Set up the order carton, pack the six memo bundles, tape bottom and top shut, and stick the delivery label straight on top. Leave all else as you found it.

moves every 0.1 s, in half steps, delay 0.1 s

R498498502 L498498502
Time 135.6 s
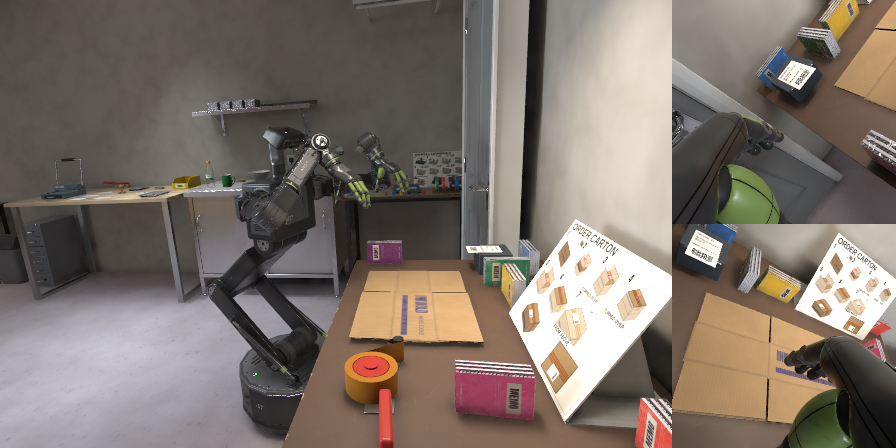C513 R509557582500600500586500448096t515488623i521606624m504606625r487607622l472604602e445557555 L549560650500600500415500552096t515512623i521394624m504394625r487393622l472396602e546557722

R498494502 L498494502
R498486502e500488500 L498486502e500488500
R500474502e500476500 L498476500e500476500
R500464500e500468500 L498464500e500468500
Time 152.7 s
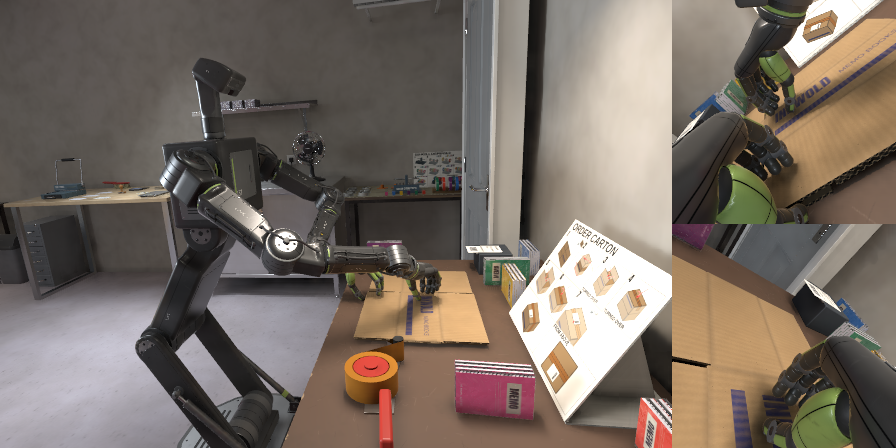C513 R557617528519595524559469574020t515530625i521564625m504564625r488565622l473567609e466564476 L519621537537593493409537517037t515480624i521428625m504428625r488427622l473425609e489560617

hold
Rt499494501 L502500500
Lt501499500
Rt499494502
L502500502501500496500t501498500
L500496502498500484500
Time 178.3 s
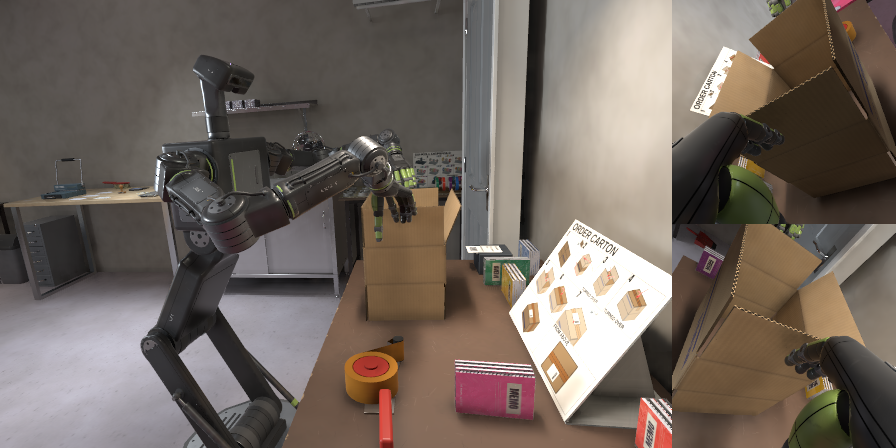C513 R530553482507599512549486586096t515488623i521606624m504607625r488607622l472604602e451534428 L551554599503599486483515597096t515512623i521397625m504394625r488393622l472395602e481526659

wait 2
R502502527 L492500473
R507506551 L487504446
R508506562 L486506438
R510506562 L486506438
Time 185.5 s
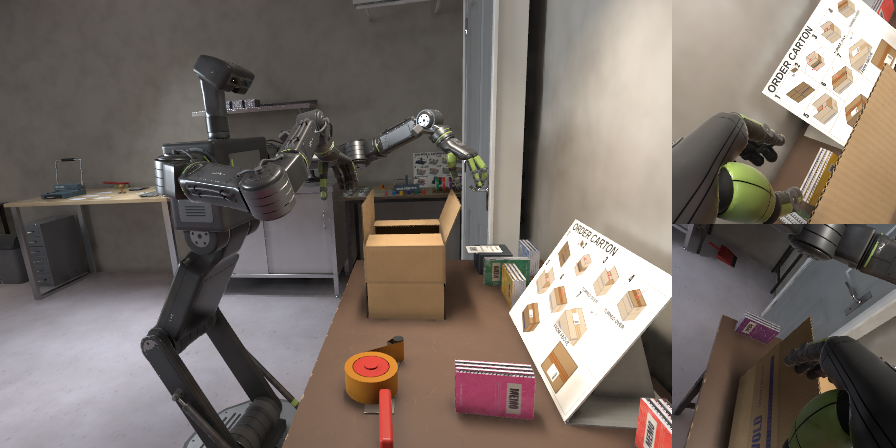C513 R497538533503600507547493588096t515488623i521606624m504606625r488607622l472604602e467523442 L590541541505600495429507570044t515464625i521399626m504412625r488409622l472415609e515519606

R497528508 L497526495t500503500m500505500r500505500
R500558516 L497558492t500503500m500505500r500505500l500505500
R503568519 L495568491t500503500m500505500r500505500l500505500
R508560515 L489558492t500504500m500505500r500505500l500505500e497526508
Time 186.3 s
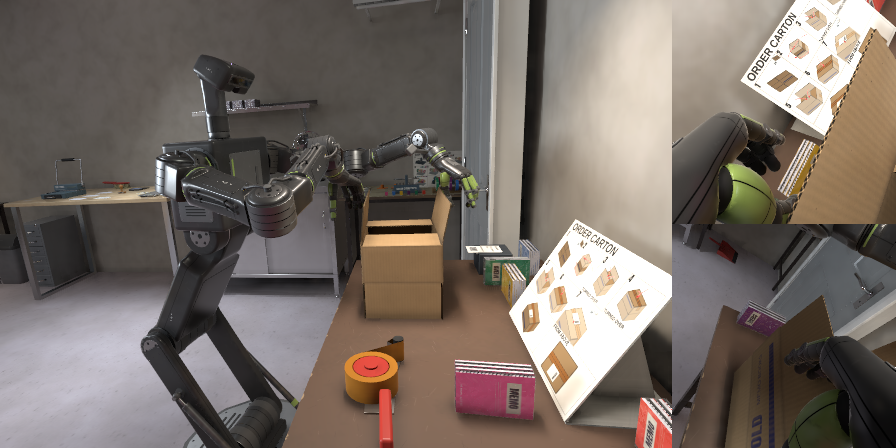C513 R503554537503600507547493588096t515488623i521606624m504606625r488607622l473604602e467532444 L586555540505600495429507570045t515471624i521398625m504423625r488420622l472427609e514527612

R548508490 L447488507t501503500m500505500r500505500l500505500
R546516490 L447494507m500505500r500505500l500505500
R540520491l496501500 L447504507t501503501m500505500r500505500l501506500
R534524491 L447512507t501504501m500505500r500505500l501506500
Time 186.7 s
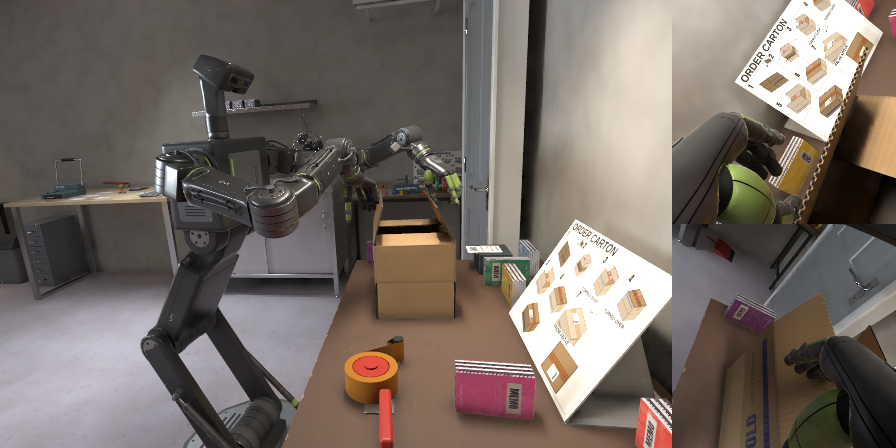C513 R513555535504600507546492588096t515488623i521606624m504606625r488607622l475604602e468533446 L575552542505600494429508570042t514471624i521398625m504430625r488426622l472433609e511528620

R529528492498502502500l494500500 L449520507m500505500r499505500l500506500
R527532494l494499501 L451528507m500505500r499505500l500505500
R523538493r497500500 L457536504m500505500r500505500l500505500
R519542493r497500500l500501499 L463544503m500505500r500505500l500506500
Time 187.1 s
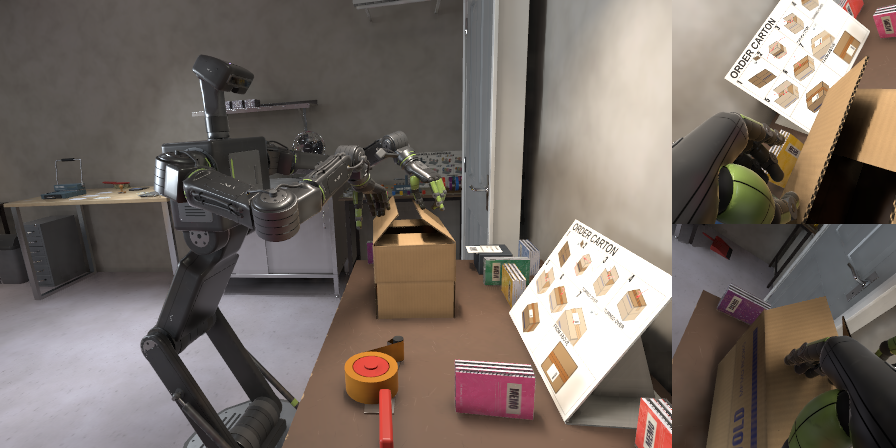C513 R520560534505600507546491588096t515488623i521606624m504606625r491607622l471603603e469535448 L564556544506600494429508570035t512467623i521398625m504436625r487432622l472440609e507531627

R513542496r496499500l502501499 L471550504m500505500r500506500l500505500
R508536497 L477548503m500505500r500505500e490512513
R494506499r496497501 L498508500m500505500r500506500
R476472501e505476495 L519464497m500506499r500506500
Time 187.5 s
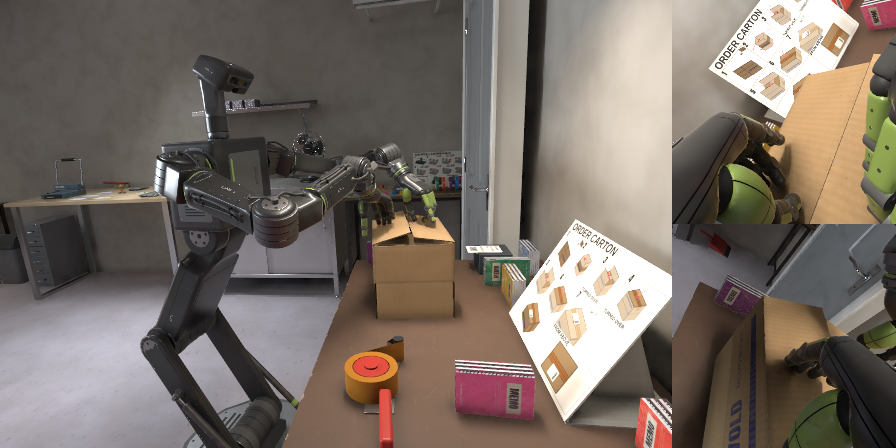C513 R524567533505600508547491588096t515488623i521606624m505607625r487607621l472601604e468539449 L558566545505600494429508570034t513469623i521398625m504442626r487440622l472447609e504534631

R463448505r500499501 L535438493m499506500r500506500
R455436506r502499501 L542430492t501494499i500502501m500502499r500494500l499492501
R461420503 L533420494t502476492i500512503m500504497r500482500l500477500
R470406496r501500500 L522408501t505461482i500522503m501508494l500479500
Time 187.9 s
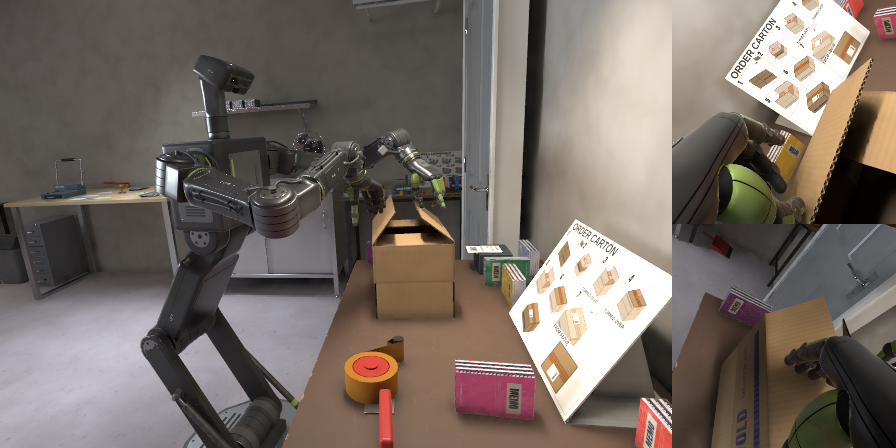C513 R517558534504600506547492588096t515488623i521606624m504606625r486607622l472601604e469533447 L565555544505600494429507570035t515473624i521398626m504448625r487444622l472445610e508530627

R476416470 L514414518t505462479i499524502m501510494r500489500
R478436442 L509434538t498514506i500491497m500499503r500506500l501506499
R479454416 L510454556t496524514i501486497r500506500l500504499
R478468398 L511468566t496525515i501486497r500506499l500504500
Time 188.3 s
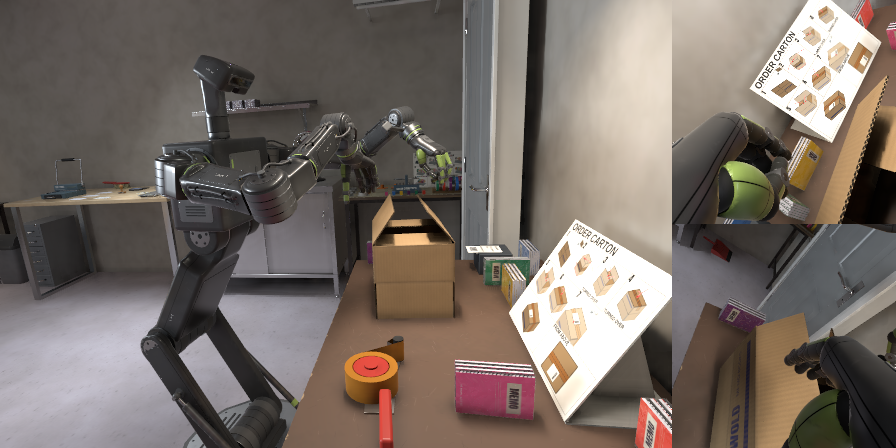C513 R512540528504600506547493588096t515488623i521606624m504606625r487607622l472601604e467525442 L570538548505600494429507570000t519437609i520419628m505455621r487428622l472426610e510522625

R479474392 L512472572t498509505i500499499r500506499l500505500
R480476396e443492444 L510474570t499499501i500503499r500506500e482486530
R485484433 L504482545t500496500i500504500l500506500
R493492477 Lt500495500i500504500r500505500l500506500
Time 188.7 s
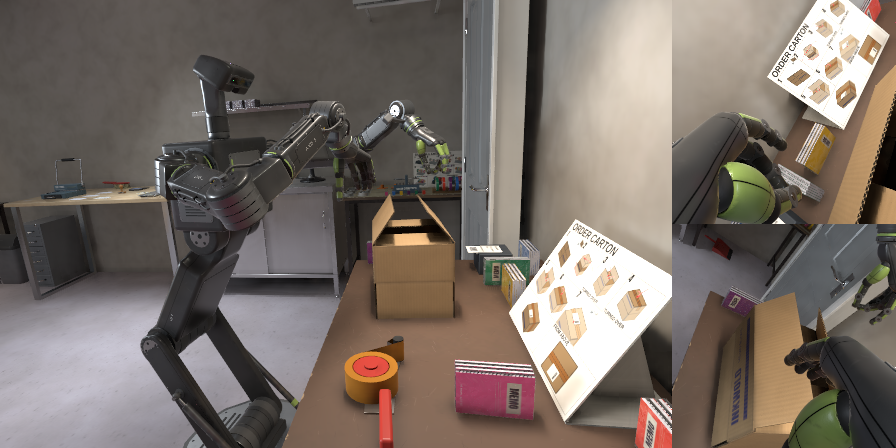C513 R508534504504600507547492588096t515488623i521606624m504606625r487607622l472602604e455524429 L573531564505600494429508570017t515461625i521407625m504450625r487438622l472435609e507519632

Li500505500r500506500l500506500
L500500500i500505500l501506500
Li500504500r500505500l501506500
Li500505500r500505500l500506500
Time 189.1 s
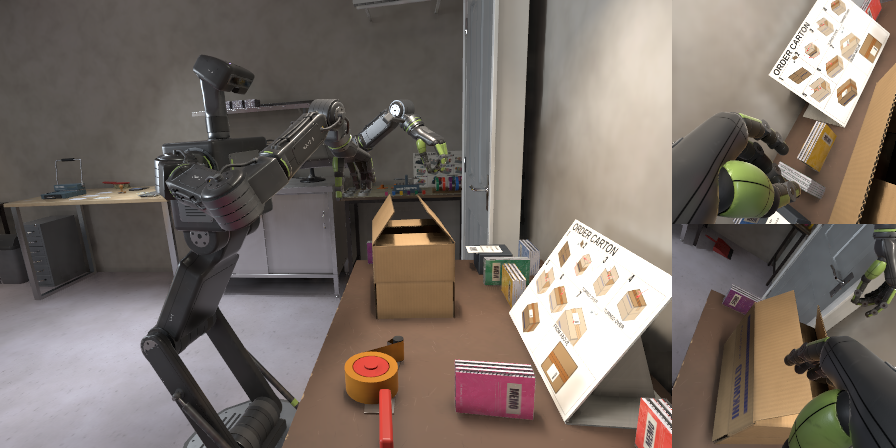C513 R508533503503600506547493588096t515488623i521606624m504606625r487607622l472602604e453523428 L573531565505600494429507570011t515458625i521413625m504449626r487444622l472442609e506519633

Li500505500
Li500505500
Li500505500
Li500505500
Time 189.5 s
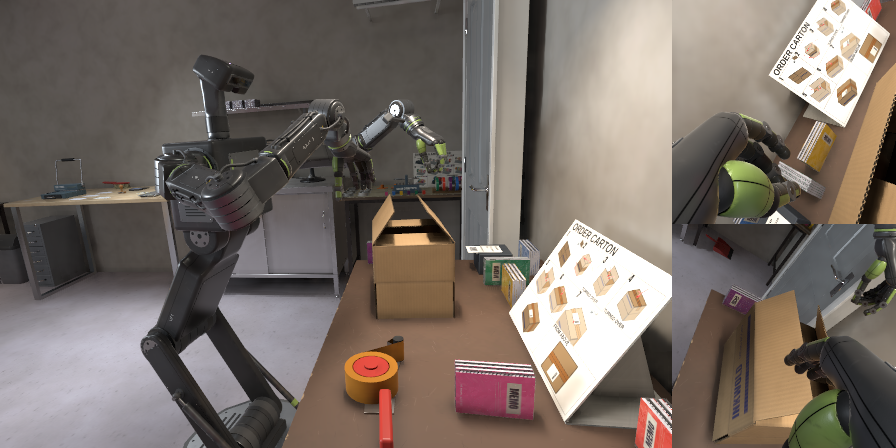C513 R508533503503600506547493588096t515488623i521606624m504606625r487607622l472602604e453523428 L573531565505600494429507570008t515458625i521419625m504449626r487449622l472447609e506519633

Li500505500
Li500505500
Li500505500
Li500505500
Li500505500
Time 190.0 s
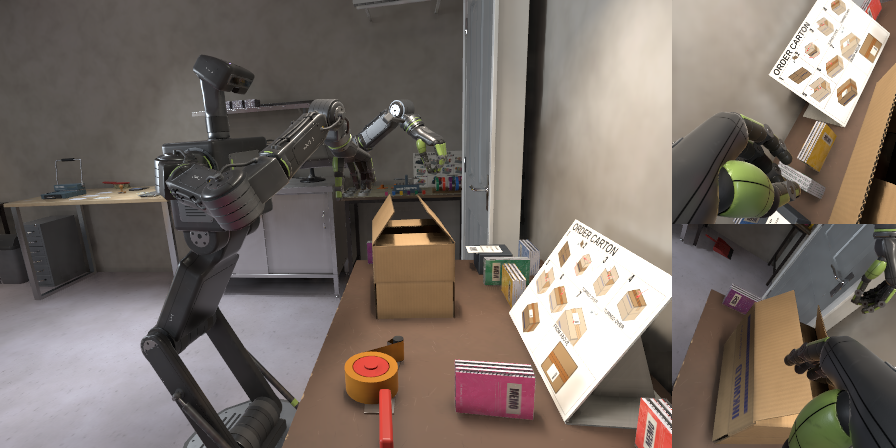C513 R508533503503600506547493588096t515488623i521606624m504606625r487607622l472602603e454523428 L573531565505600494429507570005t515457625i521425625m504449626r487449622l472447609e506519633

Li500505500
Li500505500
Li500505500
Li500505500
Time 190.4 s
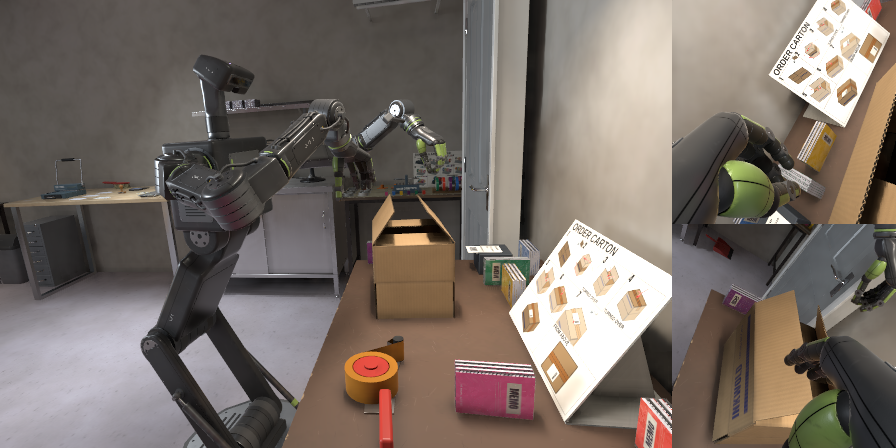C513 R508533503503600506547493588096t515488623i521606624m504606625r487607622l472602603e454523428 L573531565505600494429507570002t515457625i521432625m504449626r487449622l472447609e506519633

Li500505500
Li500505500
Li500505500
Li500506500
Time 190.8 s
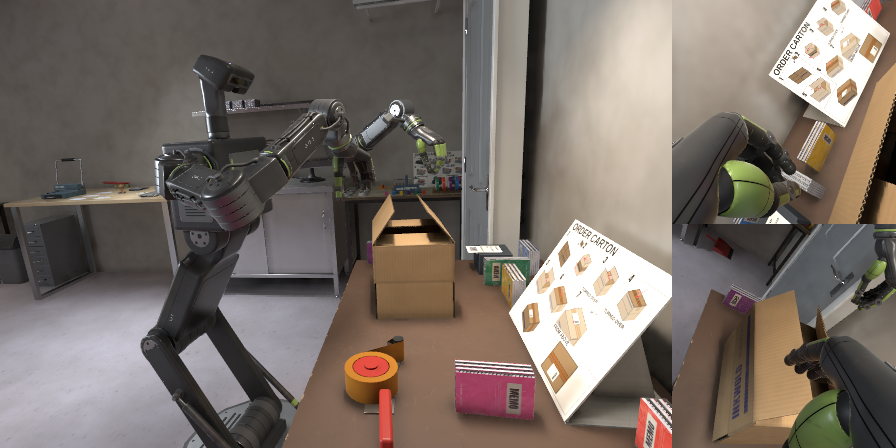C513 R508533503503600506547493588096t515488623i521606624m504606625r487607622l472603603e454523428 L573531565505600494429507570000t515457625i521437626m504449626r487449622l472447609e506519633

Li500506500
Li500506500
Li500506500
Lt500493497i500504498m500502498
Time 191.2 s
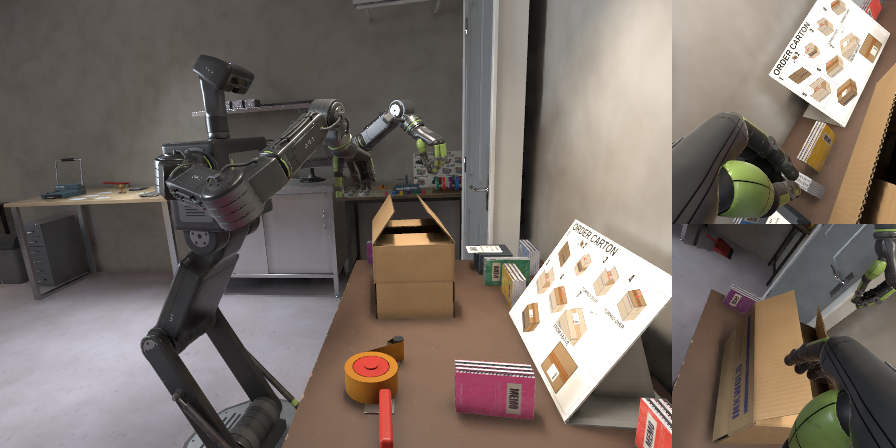C513 R508533503503600506547493588096t515488623i521606624m504606625r487607622l472603603e454523428 L573531565505600494429507570000t515457625i521444626m504449626r487449622l472447609e506519633

Lt502477490i499512495m500507497
Lt502479491i499510495m500506497 B502500496
Lt501487495i500507497m500504498 B507499488
Lt501498499i500502499m500501499 B513499477
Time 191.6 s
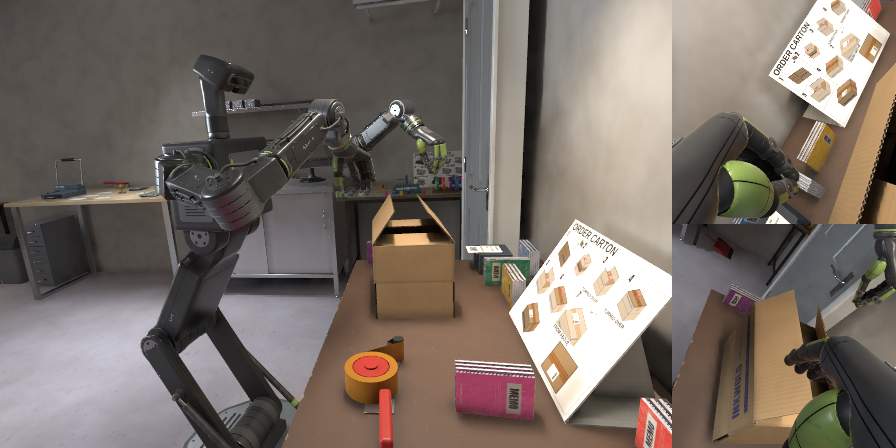C513 R508533502503600506547493588096t515488623i521606624m504606625r487607622l472603603e453523427 L573531565505600494430508571000t515454623i521446625m504450625r487449622l472447609e507519632

Lt500499499i500501499 B518499467
Lt500499499m500501500 B523498458
B528498449
L496496497i500502500 B531497442
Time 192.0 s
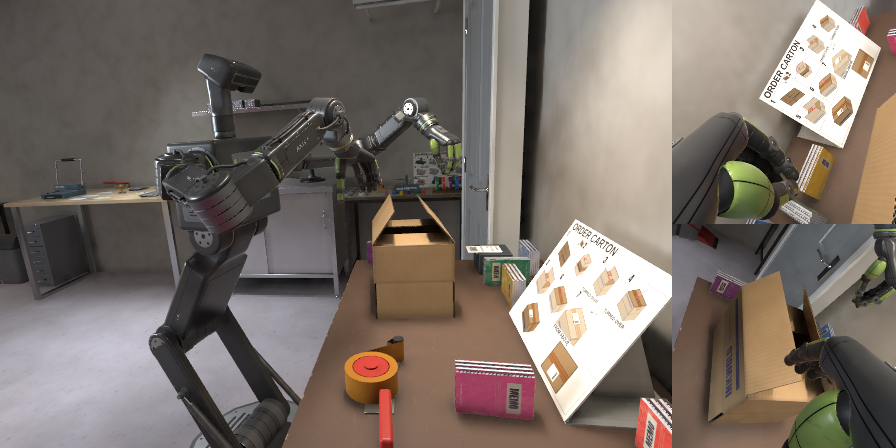C513 R510533493504600506554493584096t515488623i521606624m504606625r487607622l472603603e449523421 L580531550504600494435508576000t515456624i521445625m504450625r487449622l472447609e522519619

B535496435
B538496430
Lt500497499 B540496426
Li500502499 B542495423
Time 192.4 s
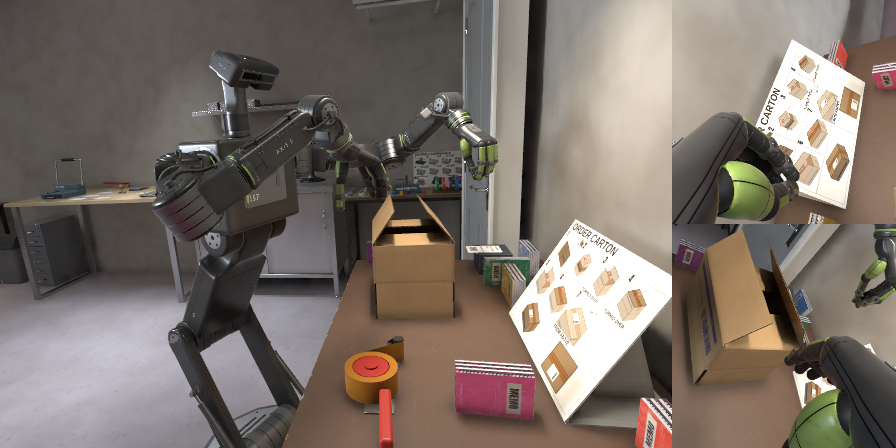C513 R512533466505600505570493571096t515488623i521606624m504606625r487607622l472603603e438523409 L592531507503600493453508588000t515456624i521445626m504450625r487449622l472447609e548519590

Lt501496499i500503499 B543495421
B543495422
B542496423
B540496425
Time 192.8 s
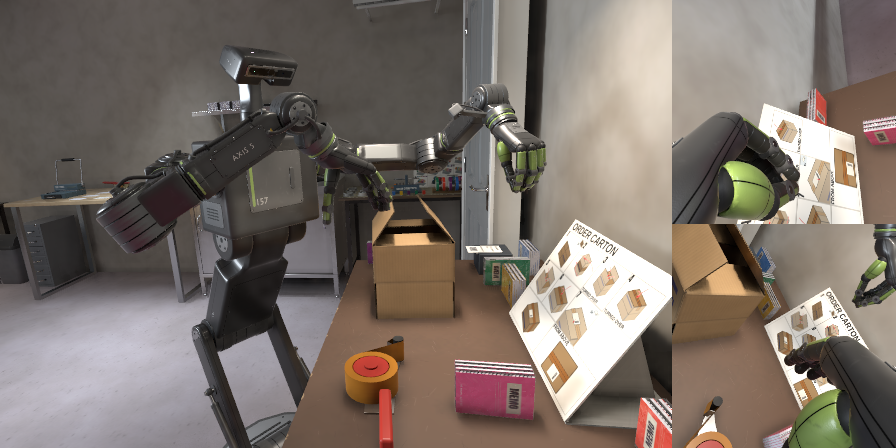C513 R508534439506600504584493554096t515488623i521606624m504606625r487607622l472603603e422523398 L595531462501600493472507596000t515456624i521446625m504450625r487449622l472447609e572519548

B538496429
B536496435
B533497441
B528497448
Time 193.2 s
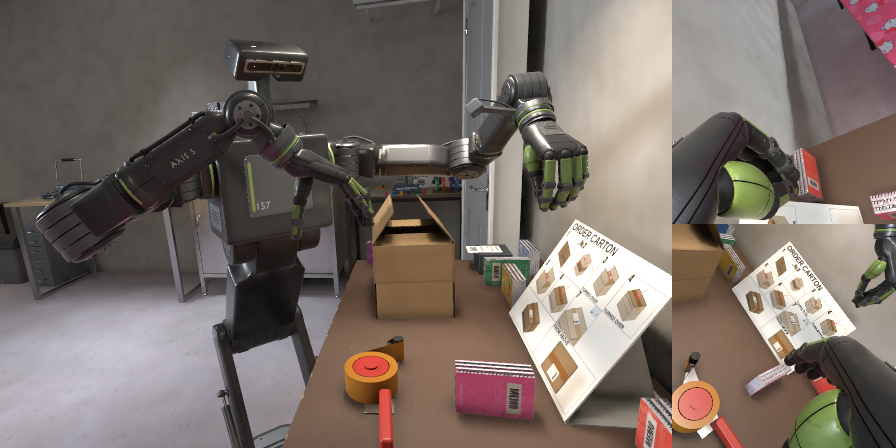C513 R496533409507600502594493532096t515488623i521606624m504606625r487607622l472603603e405523392 L586531410500600493497507600000t515456624i521446626m504450625r487449622l472447609e584519506

B523498456
B519499466
B514499476
B508499486
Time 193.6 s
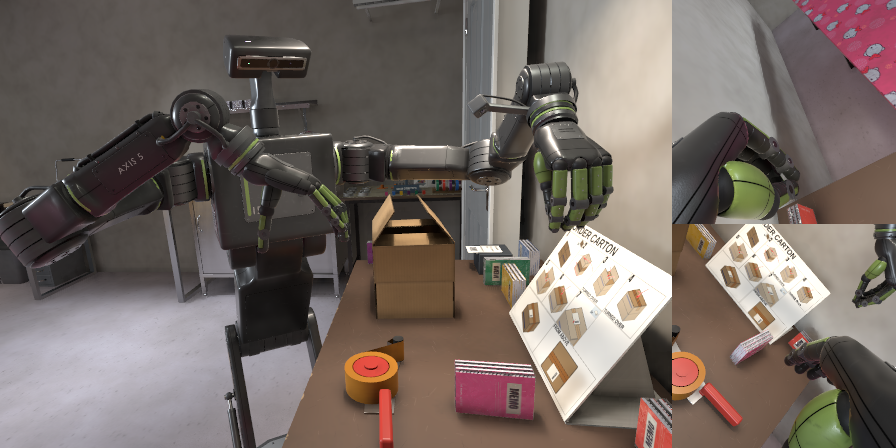C513 R487534395507600502598493520096t515488623i521606624m504606625r487607622l472603603e394523390 L577531385499600493509507599000t515456624i521446626m504450625r487449622l472447609e587519478

hold
hold
hold
hold
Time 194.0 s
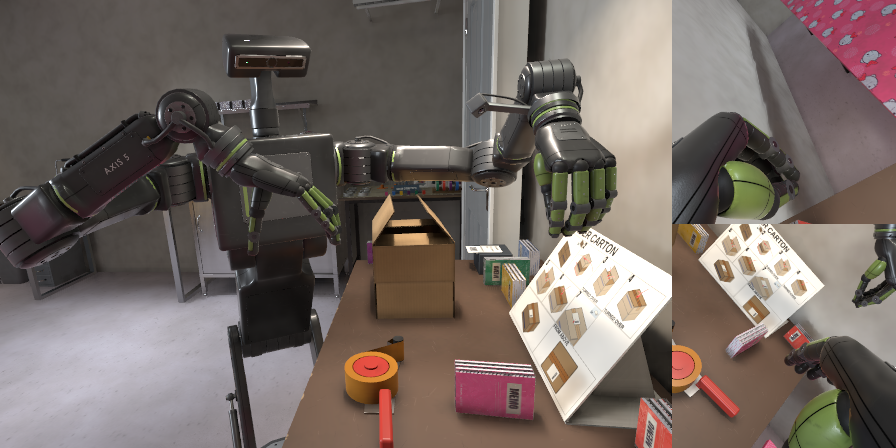C513 R484533392507600501598493516096t515488623i521606624m504606625r487607622l472603603e392523389 L574531378499600493513507599000t515456624i521446626m504450625r487449622l472447609e587519473

hold
hold
hold
hold
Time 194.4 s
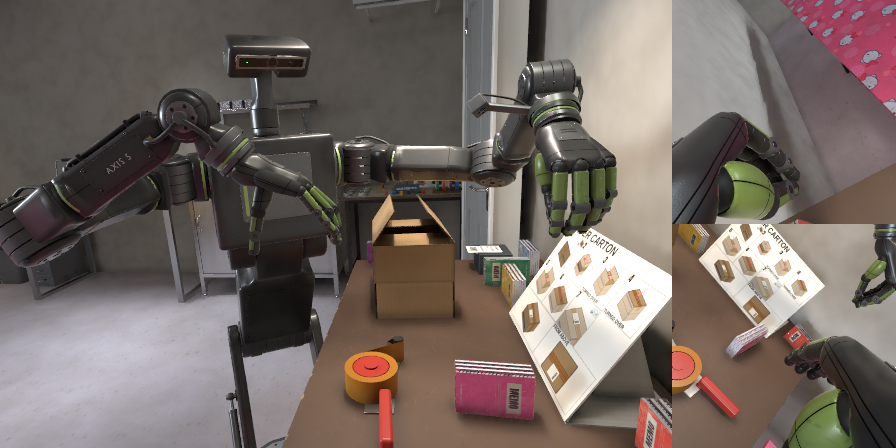C513 R485534392507600501598493516096t515488623i521606624m504606625r487607622l472603603e392523389 L574531378499600493513507599000t515456624i521446626m504450625r487449622l472447609e587519472

hold
hold
hold
hold
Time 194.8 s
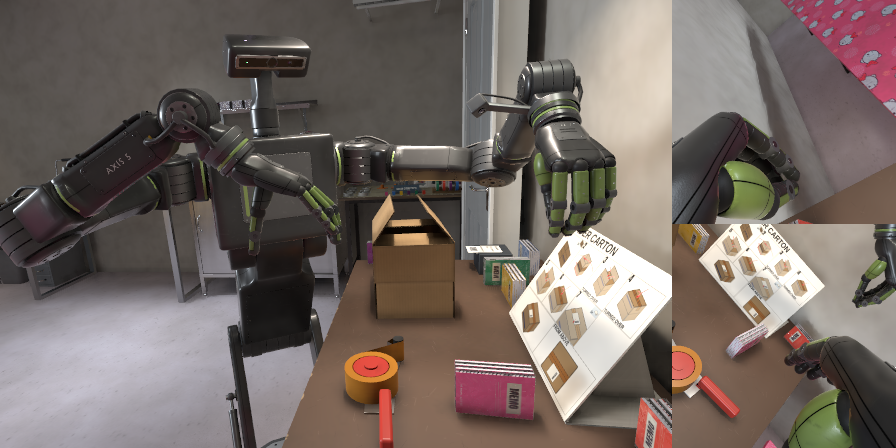C513 R485533392507600501598493517096t515488623i521606624m504606625r487607622l472603603e392523389 L574531378499600493513507599000t515456624i521446626m504450625r487449622l472447609e587519473

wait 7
Li499502499
Lt500506502i500490502m500496501r500499500
Lt498526504i502463501m499475504r499490502l498494501
Lt501559496i503439490m497445497r498458501l493477502
Lt500569485i500438481m500430485r498438493l493451493
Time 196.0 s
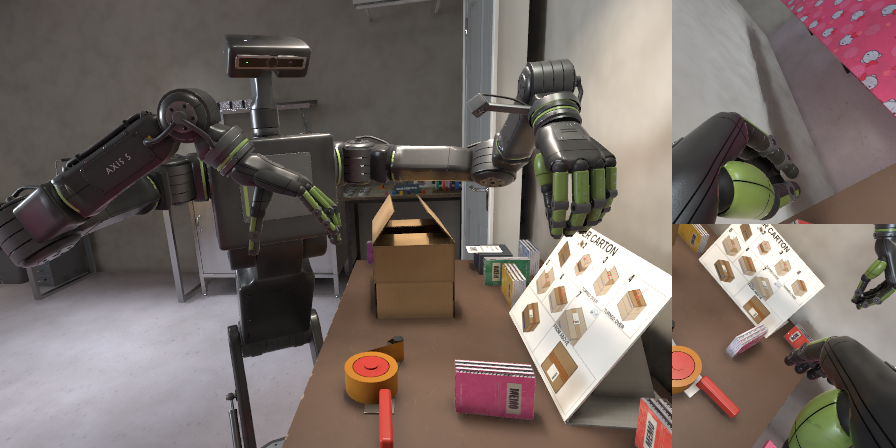C513 R485533392507600501598493516096t515488623i521606624m504606625r487607622l472603603e392523389 L574531378499600493513507599008t515462626i522434628m503444627r487447622l472446610e587519473

Lt500554480i498460482m502443479r499437483l497440479
Lt499530483r503461484l503454477
Lt500512491i499493495m501489492
Lt500504496r502492494l504492491
